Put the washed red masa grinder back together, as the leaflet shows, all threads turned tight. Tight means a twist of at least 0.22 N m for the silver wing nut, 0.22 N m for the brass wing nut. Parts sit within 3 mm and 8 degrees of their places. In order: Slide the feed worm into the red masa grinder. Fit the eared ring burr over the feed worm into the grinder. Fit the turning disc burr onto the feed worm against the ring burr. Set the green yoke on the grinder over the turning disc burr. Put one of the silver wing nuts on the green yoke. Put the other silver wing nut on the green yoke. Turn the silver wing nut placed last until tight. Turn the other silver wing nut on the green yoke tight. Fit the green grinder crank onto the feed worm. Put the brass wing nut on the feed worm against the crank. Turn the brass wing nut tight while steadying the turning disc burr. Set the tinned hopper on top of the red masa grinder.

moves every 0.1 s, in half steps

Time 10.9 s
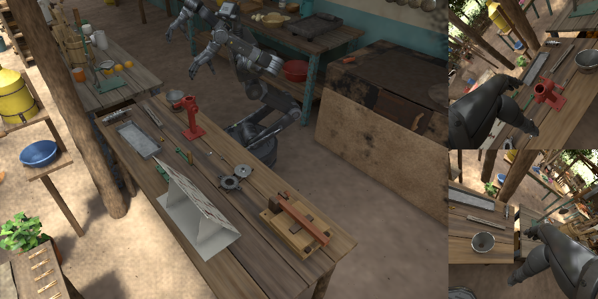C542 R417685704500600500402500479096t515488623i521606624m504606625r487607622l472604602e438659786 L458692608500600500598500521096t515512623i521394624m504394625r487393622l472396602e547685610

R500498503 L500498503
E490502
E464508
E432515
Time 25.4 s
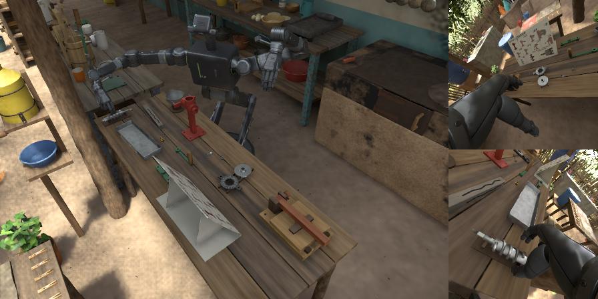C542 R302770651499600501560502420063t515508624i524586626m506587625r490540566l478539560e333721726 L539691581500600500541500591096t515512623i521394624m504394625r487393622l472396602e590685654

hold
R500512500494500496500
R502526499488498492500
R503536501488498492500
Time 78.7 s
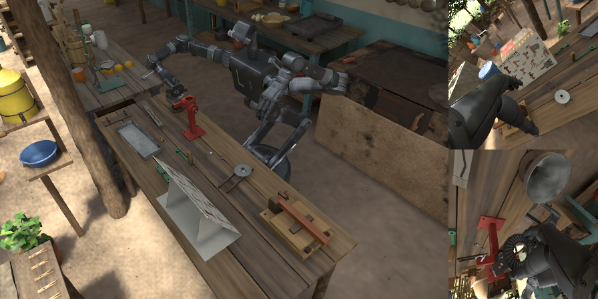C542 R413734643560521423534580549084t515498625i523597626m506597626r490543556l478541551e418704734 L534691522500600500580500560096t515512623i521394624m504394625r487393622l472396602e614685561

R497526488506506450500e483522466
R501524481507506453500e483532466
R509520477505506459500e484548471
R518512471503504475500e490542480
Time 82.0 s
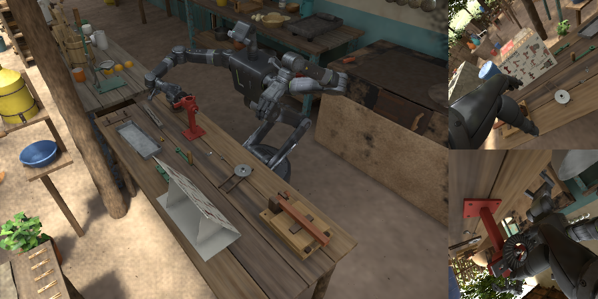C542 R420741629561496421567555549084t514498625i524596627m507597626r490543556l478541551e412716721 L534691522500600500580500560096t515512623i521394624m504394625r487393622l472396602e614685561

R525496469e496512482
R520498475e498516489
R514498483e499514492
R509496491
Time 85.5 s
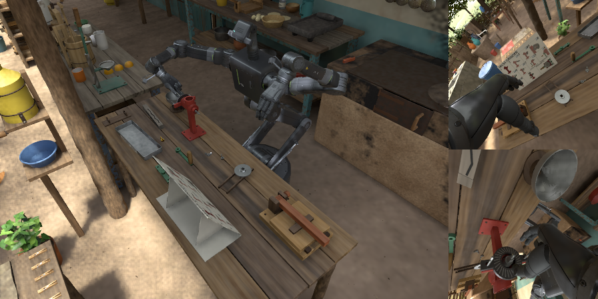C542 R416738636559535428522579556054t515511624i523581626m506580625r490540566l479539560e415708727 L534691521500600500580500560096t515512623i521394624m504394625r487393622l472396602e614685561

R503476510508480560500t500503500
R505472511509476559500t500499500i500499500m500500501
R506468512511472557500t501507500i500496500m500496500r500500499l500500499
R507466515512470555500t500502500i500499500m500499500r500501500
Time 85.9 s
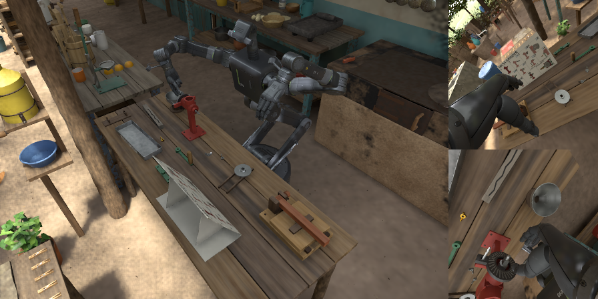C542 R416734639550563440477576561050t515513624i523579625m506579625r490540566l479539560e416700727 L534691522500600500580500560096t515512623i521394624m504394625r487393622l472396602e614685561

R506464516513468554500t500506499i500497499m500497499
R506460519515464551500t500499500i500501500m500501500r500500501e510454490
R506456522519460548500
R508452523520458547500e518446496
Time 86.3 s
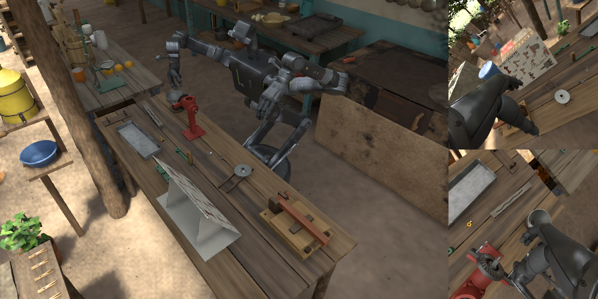C542 R417727643534585459436553556046t515516624i523578625m506577625r490540566l479539559e418691725 L534691521500600500580500560096t515512623i521394624m504394625r487393622l472396602e614685561

R510450524521458542500t500499500e529432504
R509446529524456539500e539426511
R509444531525454538500e536440511
R507448532525458533500
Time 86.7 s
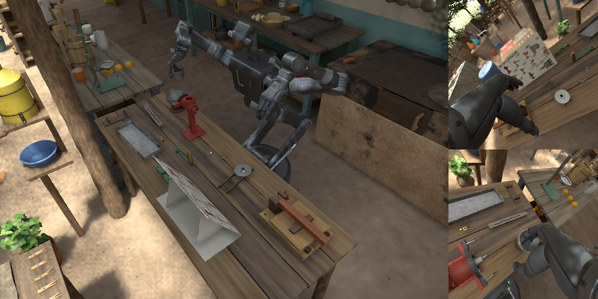C542 R418716650516597483409521536047t515515624i523578625m506578625r490540566l479539559e425678726 L534691521500600500580500560096t515512623i521394624m504394625r487393622l472396602e614685561

R506452529525462528500
R505462521519470521500
R504474515512478514500
R501486508507490507500
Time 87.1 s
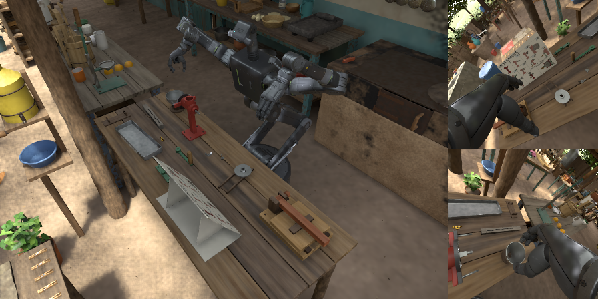C542 R418708655501600499401502516048t515515624i523578625m506578625r490540566l479539559e427674728 L534691521500600500580500560096t515512623i521394624m504394625r487393622l472396602e614685561

hold
R499500502500500500500
R499500502
hold
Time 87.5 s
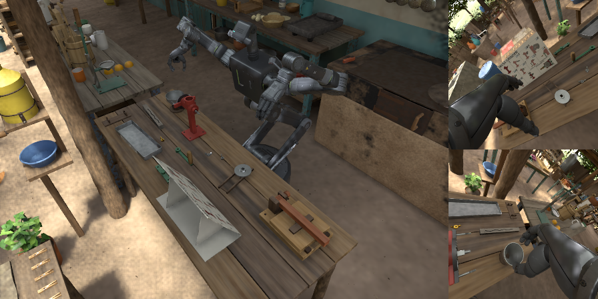C542 R418708655500600500401500515048t515515624i523578625m506578625r490540566l479539559e428674728 L534691521500600500580500560096t515512623i521394624m504394625r487393622l472396602e614685561

hold
hold
R497500500
hold
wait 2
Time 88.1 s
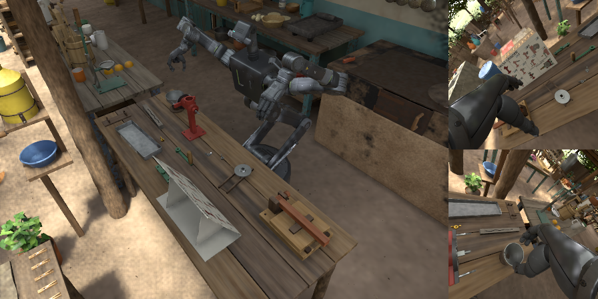C542 R418708655500600500401500515048t515515624i523578625m506578625r490540566l479539559e427674728 L534691521500600500580500560096t515512623i521394624m504394625r487393622l472396602e614685561

B500503503
B501513513
B502527526
B503540538
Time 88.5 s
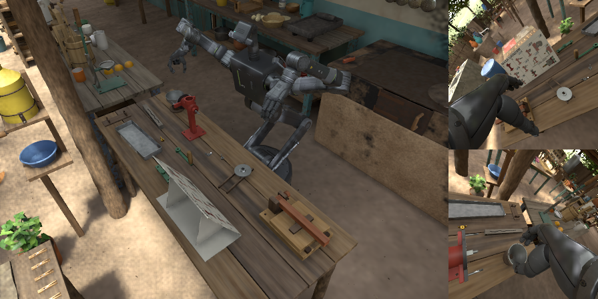C542 R420708648501600499401501511048t515515624i523578625m506578625r490540566l479539559e428674719 L541690519500600499578500563096t515512623i521394624m504394625r487393622l472396602e621685559

B504549546
B504553550
B503552549
B503547544
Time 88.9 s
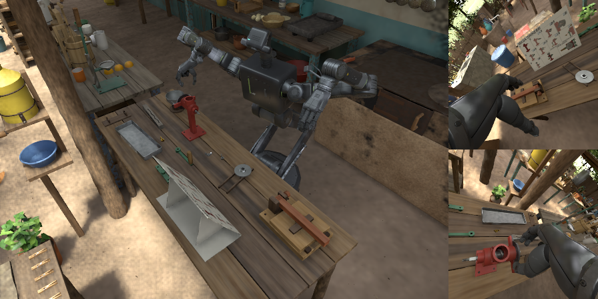C542 R438708610500600500400500496048t515515624i523578625m506578625r490540566l479539559e434674684 L577692500500600501568500573096t515512623i521394624m504394625r487393622l472396602e648685554

B503537535
B502524524
B500511511
hold
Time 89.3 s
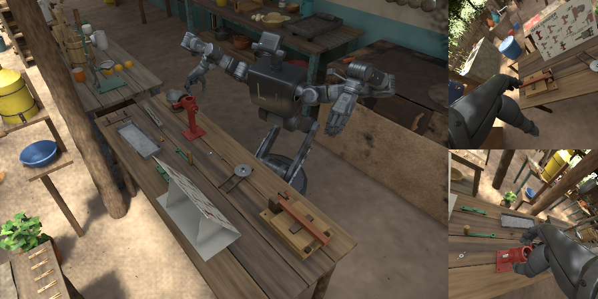C542 R450708593500600500401500489048t515515624i523578625m506578625r490540566l479539559e439675667 L596692494499600500562500579096t515512623i521394624m504394625r487393622l472396602e663684553

hold
hold
hold
hold
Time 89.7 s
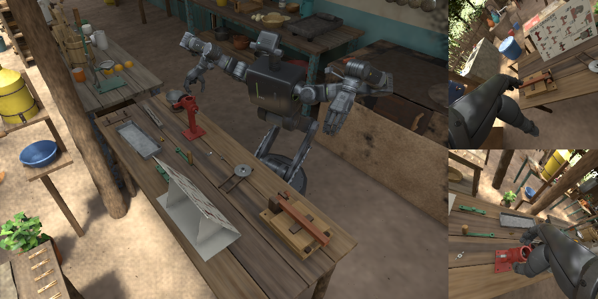C542 R449708595500600500401500489048t515515624i523578625m506578625r490540566l479539559e439674667 L595691495500600500562500578096t515512623i521394624m504394625r487393622l472396602e662685553

hold
hold
hold
R511512486
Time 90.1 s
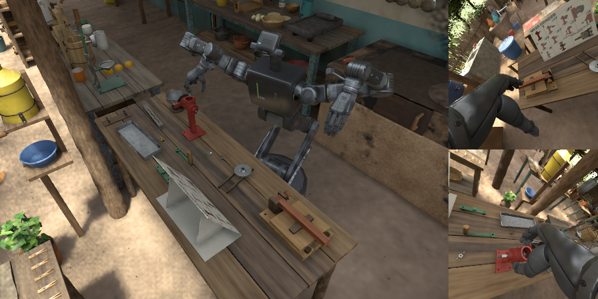C542 R449708594500600500401500489048t515515624i523578625m506578625r490540566l479539559e439674666 L595691495500600500562500578096t515512623i521394624m504394625r487393622l472396602e662685553

R528528464
R547546441e519466438
R560558425e529460415
R570564415e530470391
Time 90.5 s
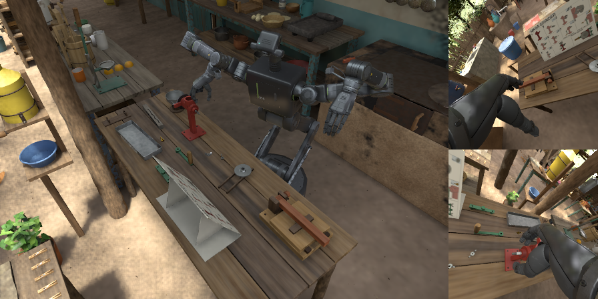C542 R458716583500600500401500489048t515515624i523578625m506578625r490540566l479539559e443668654 L595691495500600500562500578096t515512623i521394624m504394625r487393622l472396602e662685553

R573570409e531488374
R573572409e537500372
R573572409e546510372
R573572409e551520376
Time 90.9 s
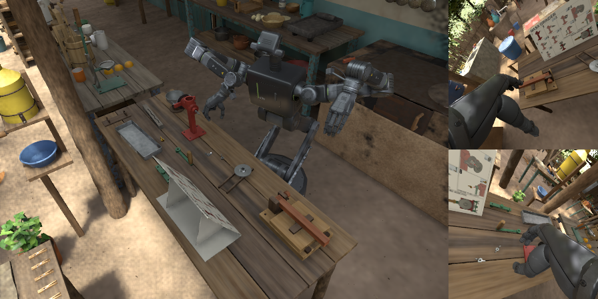C542 R474732563500600500401500489048t515515624i523578625m506578625r490540566l479539559e451668626 L595692494500600500562500578096t515512623i521394624m504394625r487393622l472396602e662685553

R574572411e558530381
R574572411e565538387
R575572408e568554390
R575570408e561584394
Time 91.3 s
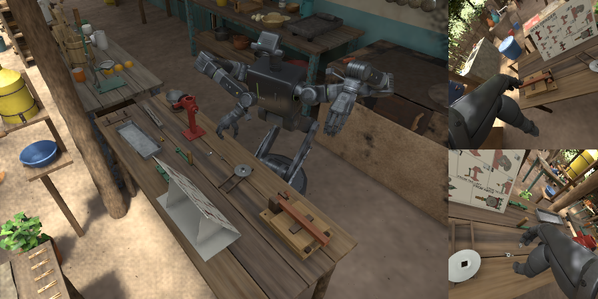C542 R491748544500600500401500489048t515515624i523578625m506578625r490540566l479539559e465676602 L595692494500600500562500578096t515512623i521394624m504394625r487393622l472396602e662685553

R573570412e550616403 Le500504497
R562574424e545626419
R547572441e540618442
R526564469e523596465
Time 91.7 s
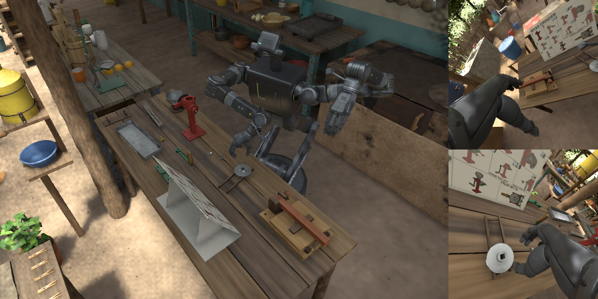C542 R505764527500600501401500489048t515515624i523578625m506578625r490540566l479539559e475700585 L595692494500600500562500578096t515512623i521394624m504394625r487393622l472396602e662685553

R508548491e506570485
R497526500e499542496
R497510503e499526498
hold
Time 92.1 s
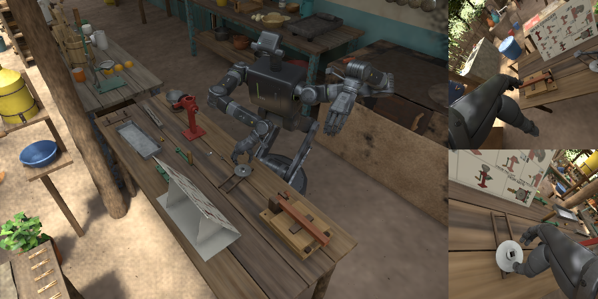C542 R506771525500600500401500489048t515515624i523578625m506578625r490540566l479539559e475711583 L595691495500600500562500578096t515512623i521394624m504394625r487393622l472396602e662685553

hold
hold
hold
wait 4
R501496504
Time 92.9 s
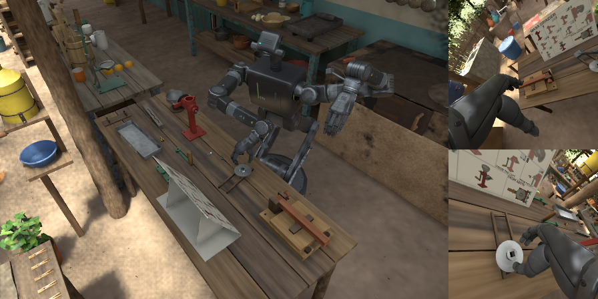C542 R506771525500600500401500489048t515515624i523578625m506578625r490540566l479539559e475711583 L595692494500600500562500578096t515512623i521394624m504394625r487393622l472396602e662685553

hold
R500498503
hold
R498506501
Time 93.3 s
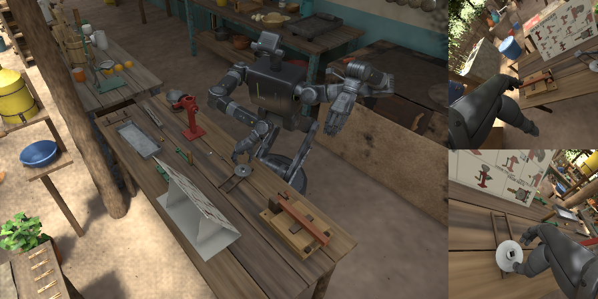C542 R506771526500600500401500489048t515515624i523578625m506578625r490540566l479539559e475711583 L595692494500600500562500578096t515512623i521394624m504394625r487393622l472396602e662685553

R497520500
R497534500e503540495
R497538500500500503500e505548496
R497536500
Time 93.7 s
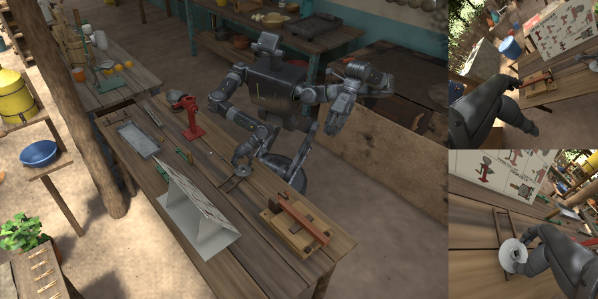C542 R505778525499600500401499489048t515515624i523578625m506578625r490540566l479539559e475718583 L595692494500600500562500578096t515512623i521394624m504394625r487393622l472396602e662685553

R500530500
R500524503e503526500
L500498503
hold
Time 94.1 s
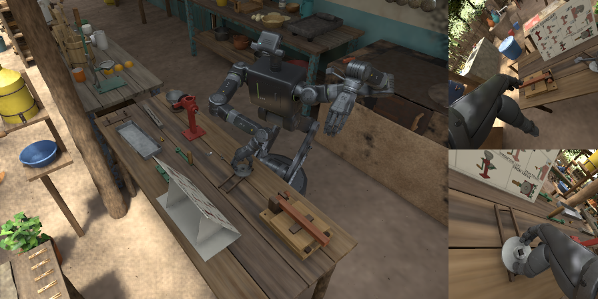C542 R506782525499600500401499489048t515515624i523578625m506578625r490540566l479539559e476722583 L595692495500600500562500578096t515512623i521394624m504394625r487393622l472396602e662685553

Rt500505500i500495500m500495500
hold
Ri500495500m500495500
R498500501500500500500t500505500i500495500m500495500
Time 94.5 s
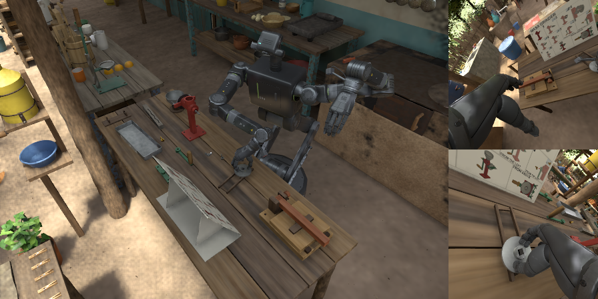C542 R506782525499600500401499489041t515517624i523573625m506573625r490540566l479539559e476722583 L595692494500600500562500578096t515512623i521394624m504394625r487393622l472396602e662685553

Ri500495500m500495500
Rt500505500i500495500m500495500
Rt500505500i500495500m500495500
Rt500505500i500495500m500495500
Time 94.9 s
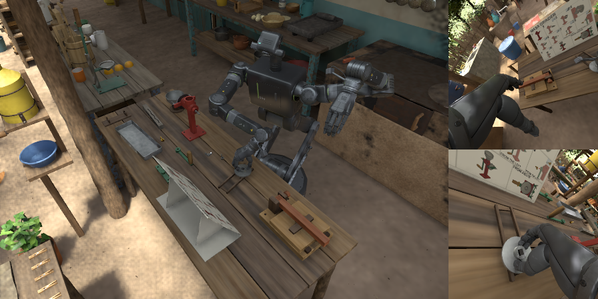C542 R506782525500600500401500489031t515521625i524567626m506567626r490540566l479539559e476722583 L595692495500600500562500578096t515512623i521394624m504394625r487393622l472396602e662685553

Rt500506500i500499500m500501500
R500502503t500506500i500501500m500501500
Rt500507500
Rt500507500
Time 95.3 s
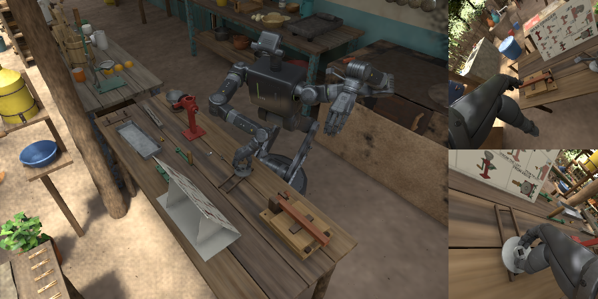C542 R506782525500600500401500489028t515525625i524568626m506568626r490540566l479539559e475722583 L595692495500600500562500578096t515512623i521394624m504394625r487393622l472396602e662685553

Rt500503499i500497499m500499499
Rt501513497i499492498m500493498r500500498l500500499
Rt502523493i499487497m500488496r500500497l500500497
Rt503530489i498485495m499486494r500500497
Rr500500497l501501497
Rt503530489i498485495r500500497
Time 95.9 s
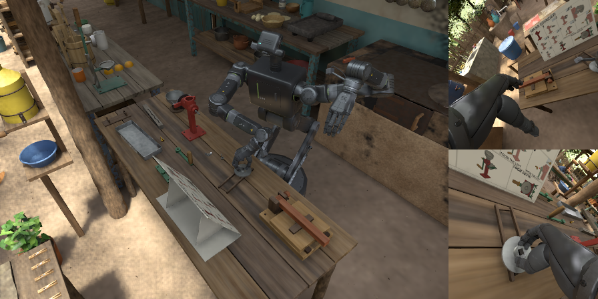C542 R506782525500600500401500489023t515527624i524566625m505566625r490540562l479540556e475722583 L595692495500600500562500578096t515512623i521394624m504394625r487393622l472396602e662685553

Rt503529490m500487495r500500497l501501498
Rr500500497l500500498
hold
R497490503r500501497l500500498
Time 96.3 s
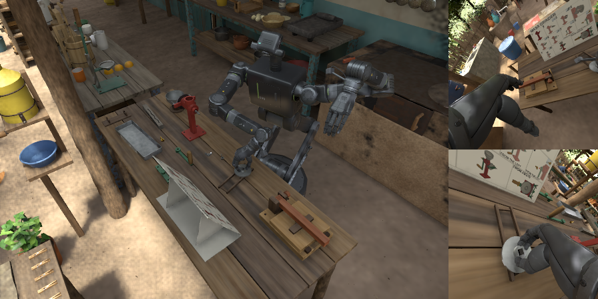C542 R506782525500600500401500489023t515527624i525566625m506565625r490540559l479540553e475722583 L595692495500600500562500578096t515512623i521394624m504394625r487393622l472396602e662685553

R497468503
R494444508497500497500
R488432517494500492500r499501499l500501499
R473424537486498486500e437452536
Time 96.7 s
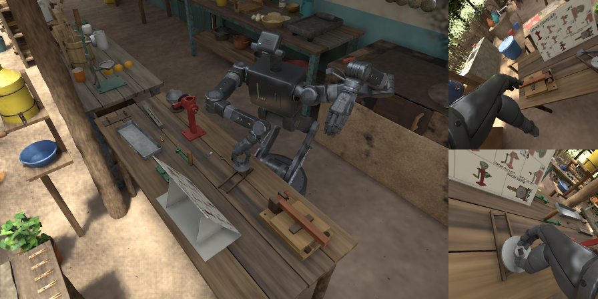C542 R504771527504600497401503489023t515527624i525566625m506565625r490541557l478541552e472718585 L595692494500600500562500578096t515512623i521394624m504394625r487393622l472396602e662685553

R456422557478498476500e404428566
R444422571475498469500i496485495r500501499e385428594
R441424576472498466500e385458612
R441422576472498466500e393484626
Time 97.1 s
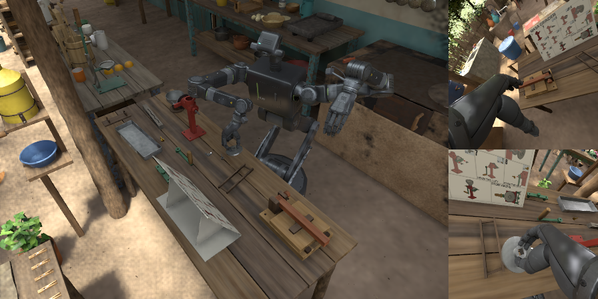C542 R493756540525594478404522485023t515527624i523566625m505565625r490542556l478541551e449706602 L595692494500600500562500578096t515512623i521394624m504394625r487393622l472396602e662685553

R440422578471498464500e402498642
R440422578471496464500
R441424576472496466500e435526651
R441424574471498467500e453534652
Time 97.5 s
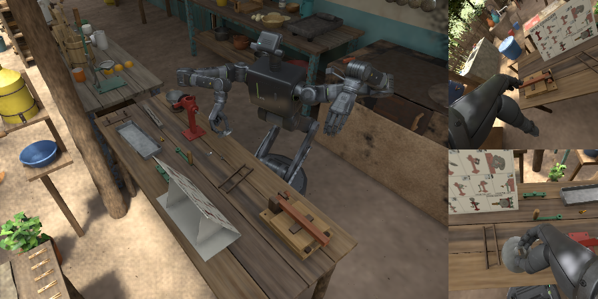C542 R481739555548579461412542476023t515527624i523566625m505566625r490542556l478541551e431708633 L595691495500600500562500578096t515512623i521394624m504394625r487393622l472396602e662685553

R441428574471498467500e470530659
R441426574469498466500
R443426575469498466500
R441428576469498466500
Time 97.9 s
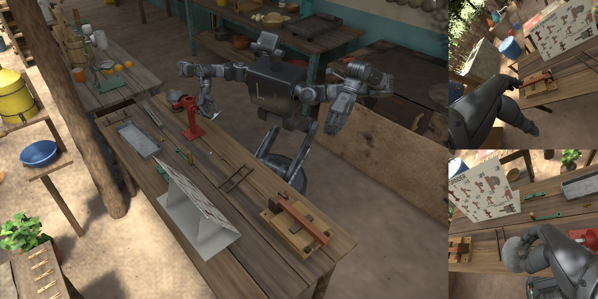C542 R470724570565554447425555464023t515527624i523566625m505566625r490542556l478541551e427714667 L595691495500600500562500578096t515512623i521394624m504394625r487393622l472396602e662685553

R440428575471498467500
R440428572469498466500
R443428572469498466500
R446432570471500467500
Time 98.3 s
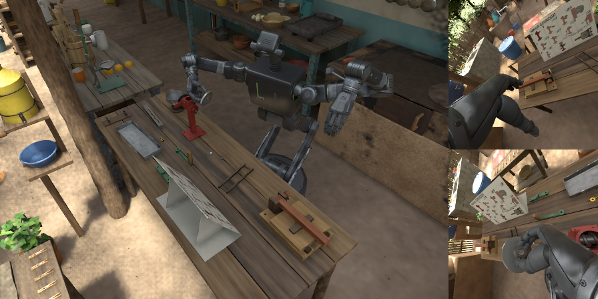C542 R458708585576524439440563450023t515527624i523566625m505566625r490542556l478541551e435716695 L595691495500600500562500578096t515512623i521394624m504394625r487393622l472396602e662685553

R448432566472500469500
R456442557476498473500
R469458541482498478500
R482474522489498486500
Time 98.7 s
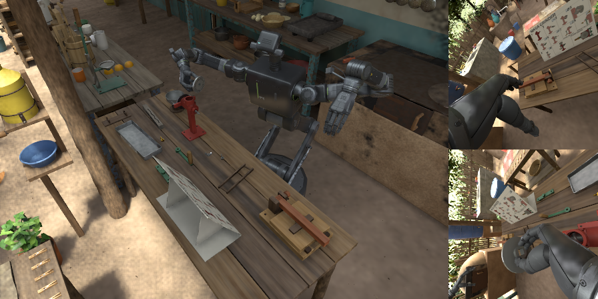C542 R449696595578501437451564440023t515527624i523566625m505566625r490542556l478541551e444714709 L595691495500600500562500578096t515512623i521394624m504394625r487393622l472396602e662685553

R492488509
R498496501499500498500
hold
hold
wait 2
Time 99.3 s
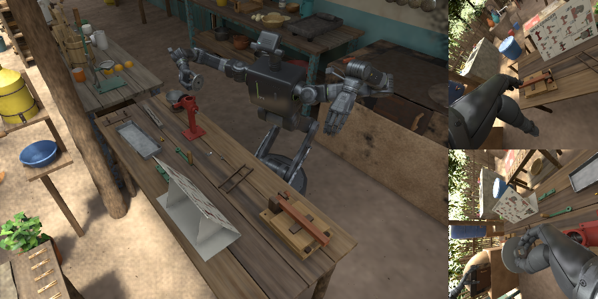C542 R449696596578499437452564440023t515527624i523566625m505566625r490542556l478541551e445714710 L595691495500600500562500578096t515512623i521394624m504394625r487393622l472396602e662685553

R502500496
hold
hold
hold
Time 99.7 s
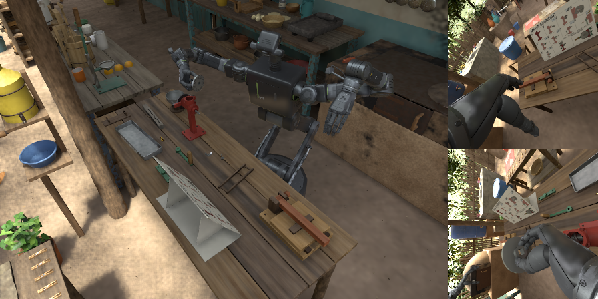C542 R449696596578499438452564440023t515527624i523566625m505566625r490542556l478541551e445714709 L595691495500600500562500578096t515512623i521394624m504394625r487393622l472396602e662685553

B500497497
B498487488
B496472474
B494459461
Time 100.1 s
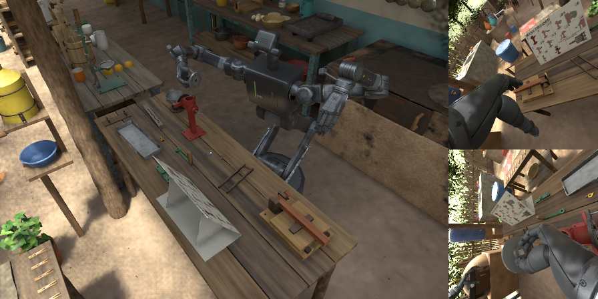C542 R443695606575500434449564442023t515527624i523566625m505566625r490542556l478541551e444714718 L583692498499600501566500575096t515512623i521394624m504394625r487393622l472396602e655685553

B493449452
B492445448
B491447450
B492452454
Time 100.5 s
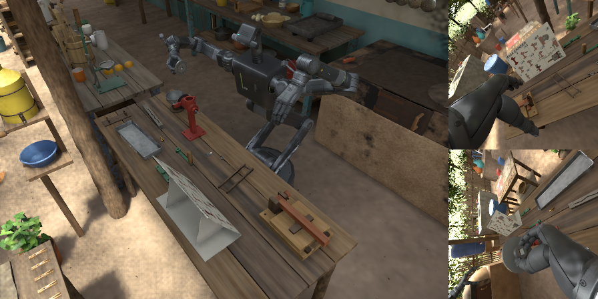C542 R422696645563499423441564451023t515527624i523566625m505566625r490542556l478541551e443714753 L544691516500600500577500564096t515512623i521394624m504394625r487393622l472396602e626685557

B494464465
B497477477
R506496489 B499492491
hold
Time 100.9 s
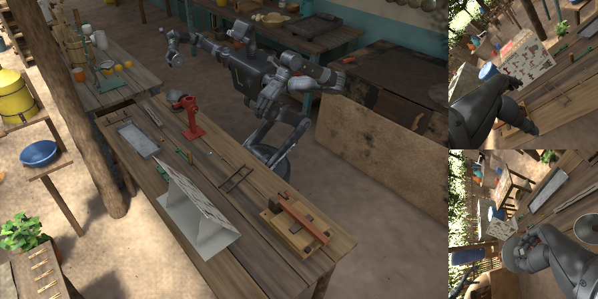C542 R418696659559499419438564454023t515527624i523566625m505566625r490542556l478541551e444714769 L532691524500600500581500559096t515512623i521394624m504394625r487393622l472396602e613686561

hold
hold
hold
hold
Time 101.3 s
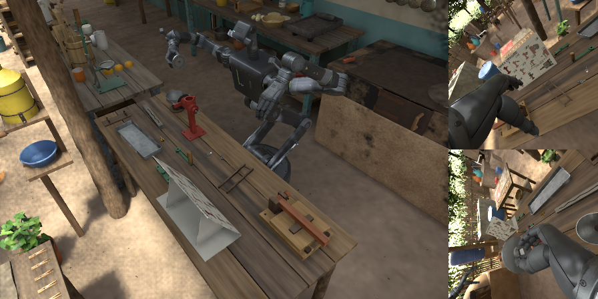C542 R419696657559499419438564454023t515527624i523566625m505566625r490542556l478541551e444714769 L533691522500600500580500559096t515512623i521394624m504394625r487393622l472396602e613685561

hold
hold
hold
hold
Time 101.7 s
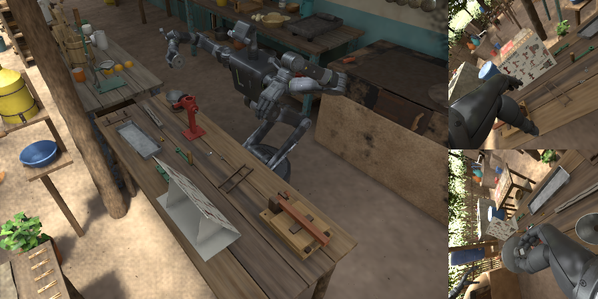C542 R418696658559499419438564454023t515527624i523566625m505566625r490542556l478541551e444714769 L533691522500600500580500559096t515512623i521394624m504394625r487393622l472396602e613685561

R498502499
R496518492
R493540485
R490566476
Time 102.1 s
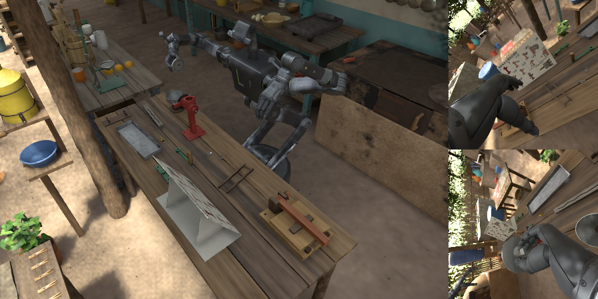C542 R417702655559499419438564454023t515527624i523566625m505566625r490542556l478541551e444714769 L533691522500600500580500559096t515512623i521394624m504394625r487393622l472396602e613685561

R486586468
R484598464
R484602461
R484604461
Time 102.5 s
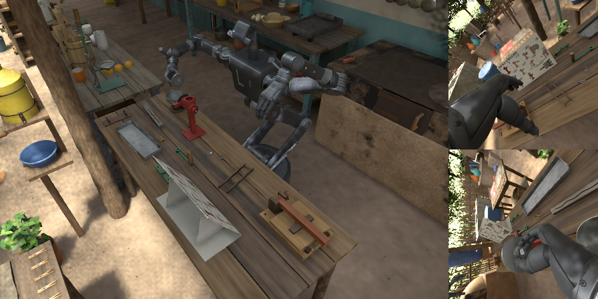C542 R414723648559499420438564454023t515527624i523566625m505566625r490542556l478541551e441716767 L533691522500600500580500559096t515512623i521394624m504394625r487393622l472396602e613685561

R485602462
R494588461501500498500
R503566458
R513536458500500500500
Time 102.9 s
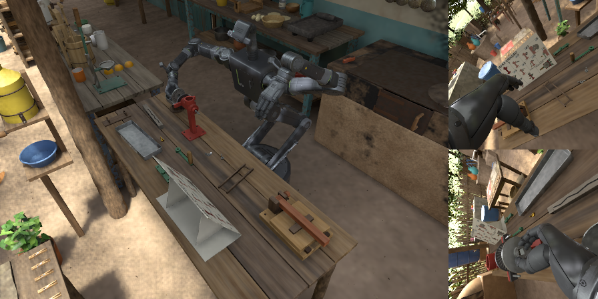C542 R414740639560499420439564454023t515527624i523566625m505566625r490542556l478541551e435721761 L533691522500600500580500559096t515512623i521394624m504394625r487393622l472396602e613685561

R519512467
R515500479
hold
hold
